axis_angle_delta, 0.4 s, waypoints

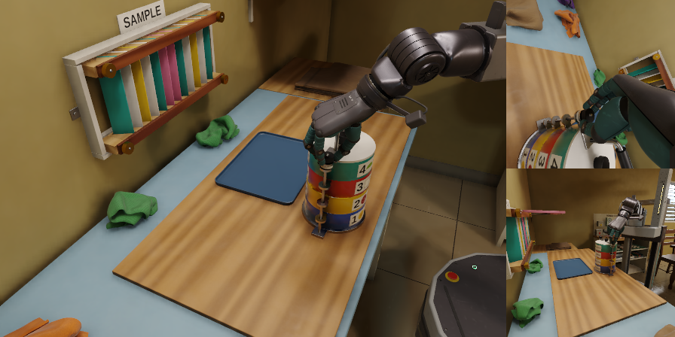R 738 211 224, 5 -24 -97, 98 20 0, 18, tips 14 30 122, 24 62 122, 6 65 123, -8 28 66, -17 31 57. Base. Camera 817 840 640, 8 -81 -58, -100 -9 -2

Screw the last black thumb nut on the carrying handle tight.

position: 0.1 -0.1 -0.1; rotation: 0.00 0.02 -1.00 27.1; gripper: 0.1; thumb: 0.5 1.1 -0.3; index: -0.1 -0.4 -0.1; middle: -0.1 -0.9 -0.3; ring: 0.0 0.1 -0.3; little: 0.0 0.0 0.0
base: 0.0 0.0 0.0
